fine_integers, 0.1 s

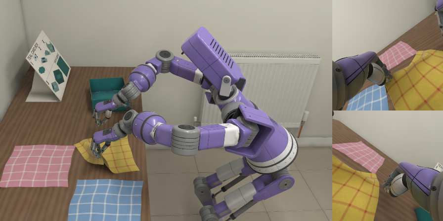R 674 -104 90, 22 0 -98, 98 0 22, 0, tips 13 45 121, 23 51 126, 3 50 125, -13 51 122. L 665 107 93, 22 0 -98, -98 0 -22, 0, tips 13 -42 123, 21 -45 124, 2 -50 126, -12 -46 121. Base. Camera 551 1277 1051, -11 -84 -54, -99 10 6
67428,-10396,8966,21050,21109,2336,0,1346,4459,12134,2293,5055,12578,287,4992,12509,-1257,5076,12200,66538,10742,9335,-21085,21023,-2304,0,1275,-4235,12341,2127,-4536,12397,154,-4969,12574,-1232,-4645,12128,0,0,0

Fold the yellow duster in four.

65820,-10479,9108,20886,20941,2591,0,1393,4240,12196,2246,5009,12549,234,5112,12564,-1257,5083,12200,65278,10720,9425,-20924,20846,-2569,6,1946,-7117,10837,1829,-2832,11496,456,-3911,12027,-1233,-4649,12132,3,-9,0
